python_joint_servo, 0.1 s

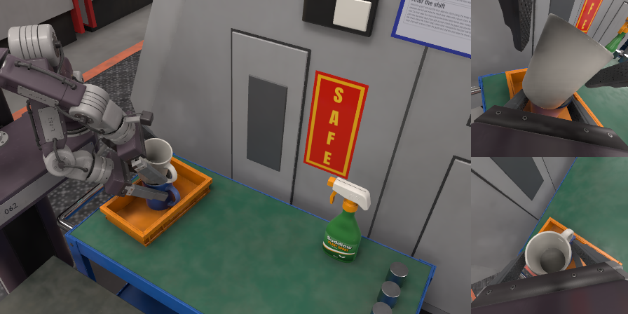R joints -35 23 97 30 39 152, 409 156 1033, 15 49 -86, 69 -67 -27, 110. L joints -45 33 130 -75 59 160, 404 152 947, 53 64 -56, 77 -64 0, 78. Torso joints 635. Camera 1021 -457 1761, -40 65 -65, 85 53 0
right.servo_j([-0.607, 0.394, 1.694, 0.532, 0.683, 2.657])
right.gripper.move(0.110)
left.servo_j([-0.778, 0.570, 2.276, -1.302, 1.031, 2.797])
left.gripper.move(0.078)
torso.move(0.635)

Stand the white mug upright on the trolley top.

right.servo_j([-0.608, 0.393, 1.699, 0.530, 0.676, 2.666])
right.gripper.move(0.070)
left.servo_j([-0.777, 0.568, 2.275, -1.301, 1.030, 2.794])
left.gripper.move(0.067)
